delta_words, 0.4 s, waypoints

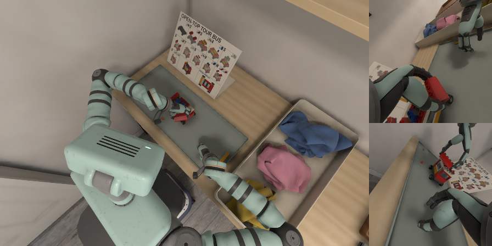R 48 839 188, 0 100 3, -24 -3 97, 38, tips 13 14 105, 20 64 105, 5 65 105. L -55 761 356, 0 100 0, -98 0 -19, 57, tips 12 -5 105, 20 -75 106, 6 -76 105. Base. Camera 897, -4 92 39, 100 4 0

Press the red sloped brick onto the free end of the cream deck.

R right 0 open 1t500499500i500500500m500500500 L right 20 up 15 away 25 ccw 17 close 15t502466494i499518499m499518497
